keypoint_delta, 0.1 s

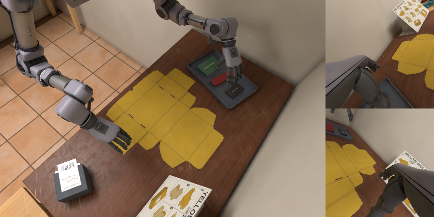R -155 794 306, 9 100 -1, 94 -8 -32, 96, tips 15 -12 123, 26 105 124, 5 106 125, -16 106 122, -40 102 103. L 335 794 640, 1 100 -9, -35 8 93, 96, tips 15 12 123, 26 -105 124, 5 -106 125, -16 -106 122, -40 -102 103. Base. Camera 1769, 4 87 48, 100 -5 0

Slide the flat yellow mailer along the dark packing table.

R495528538502503488510497521 L464528490513503499481497490
